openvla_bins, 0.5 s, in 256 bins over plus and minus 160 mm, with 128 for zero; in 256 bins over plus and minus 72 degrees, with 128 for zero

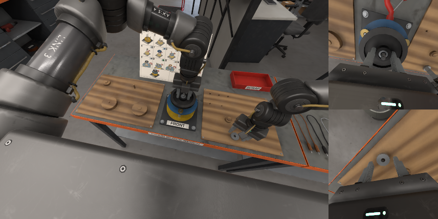R 358 122 568, 0 52 85, -75 -56 34, 56. L 95 -67 575, 0 51 86, 98 19 -11, 41. Base. Camera 588, 0 -52 -86

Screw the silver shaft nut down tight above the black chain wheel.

128 136 141 128 128 128 129 128 128 128 128 128 128 125 128 128 128
